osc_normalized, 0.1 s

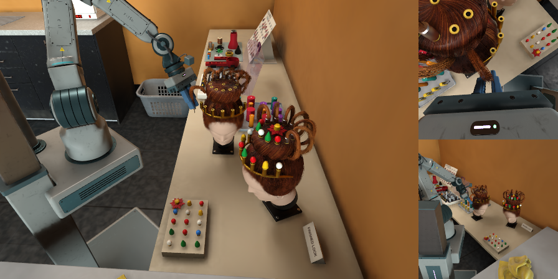R 394 -163 189, 8 -49 -87, -99 -15 -1, 11. Base. Camera -176 -779 674, 57 55 -61, 68 -74 -2

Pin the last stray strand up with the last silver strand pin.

[-0.001, 0.005, 0.127, 0.000, 0.000, 0.000, 1.00, 0.000, 0.000, 0.000]
